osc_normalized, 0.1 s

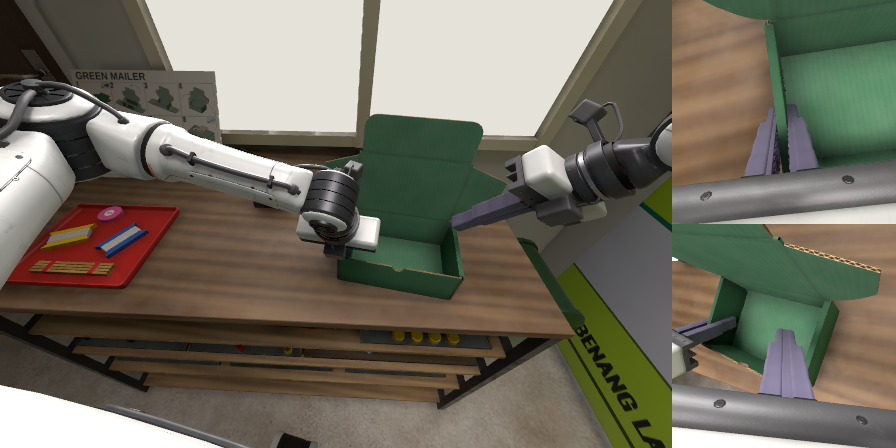R 510 -123 146, 26 53 -81, 19 -85 -49, 0. L 489 83 33, 45 1 -89, 3 -100 0, 9. Base. Camera 149 19 460, 69 17 -71, 24 -97 0

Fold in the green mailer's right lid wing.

[0.014, -0.158, 0.006, 0.012, -0.033, 0.004, 1.00, 0.000, 0.000, 0.000, 0.000, 0.000, 0.000, 1.00, 0.000, 0.000, 0.000]
